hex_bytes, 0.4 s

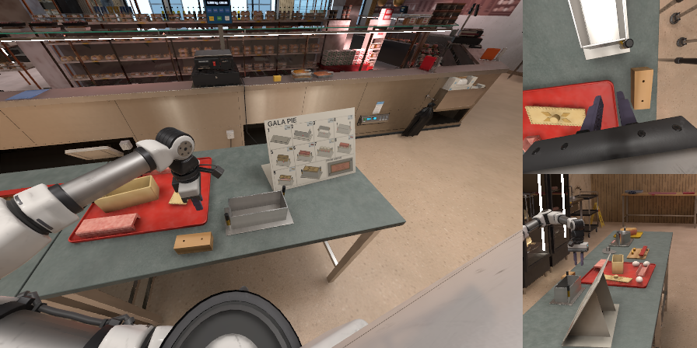R -201 451 345, 0 100 0, 25 0 -97, 26. Base. Camera 1439, 0 69 73, 100 0 0

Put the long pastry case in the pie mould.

800800800800800800C47A92B31807
